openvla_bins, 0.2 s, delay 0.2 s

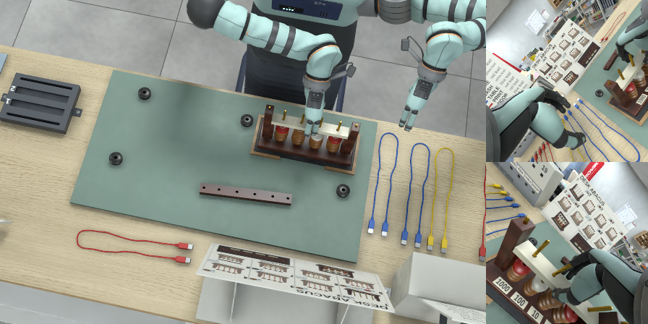R 173 -94 1787, -3 40 92, -21 89 -40, 28, tips 13 19 105, 18 58 105, 3 59 105. L 390 -114 1696, -3 40 92, 35 -85 38, 49, tips 13 -8 104, 18 -70 105, 3 -70 105. Base. Camera 2583, 3 -40 -92

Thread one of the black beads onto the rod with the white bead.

114 119 103 128 127 127 156 128 128 128 128 128 128 128 128 128 105 123 131 128 128 128 158 128 128 128 128 128 128 128 128 128 128 128 128
